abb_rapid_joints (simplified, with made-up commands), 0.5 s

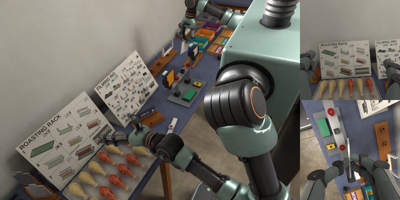R joints 20 52 90 54 -102 16, 504 -512 341, 15 4 -99, 95 -26 13, 0, tips 0 -8 145, 12 6 146, -12 6 146. L joints -36 10 139 0 -23 92, 451 231 385, 98 -7 -18, -9 -99 -12, 126, tips 0 75 145, 12 -74 147, -12 -74 147. Torso joints 930. Base. Camera 31 566 1000, 43 -58 -69, -85 -51 -11
T_ROB_R: MoveAbsJ [20.3,51.7,89.9,53.6,-101.6,15.6], v10, fine, tool0;
T_ROB_R: g_MoveTo 0.0;
T_ROB_R: Set_thumb [0.0,-8.5,144.7];
T_ROB_R: Set_index [11.5,6.3,146.2];
T_ROB_R: Set_middle [-11.5,6.3,146.2];
T_ROB_L: MoveAbsJ [-35.9,10.1,139.0,-0.4,-23.2,92.4], v10, fine, tool0;
T_ROB_L: g_MoveTo 126.1;
T_ROB_L: Set_thumb [0.0,75.1,145.4];
T_ROB_L: Set_index [11.5,-74.1,146.5];
T_ROB_L: Set_middle [-11.5,-74.1,146.5];
Set_torso [930.3];
Set_base [0.0,0.0,0.0];

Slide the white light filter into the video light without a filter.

T_ROB_R: MoveAbsJ [20.2,51.7,90.0,53.6,-101.6,15.7], v40, fine, tool0;
T_ROB_R: Set_thumb [0.0,6.2,137.4];
T_ROB_R: Set_index [11.5,-5.5,140.9];
T_ROB_R: Set_middle [-11.5,-5.6,141.0];
T_ROB_L: MoveAbsJ [-35.9,10.1,139.0,-0.3,-23.2,92.2], v40, fine, tool0;
Set_base [-5.5,-23.2,0.0];
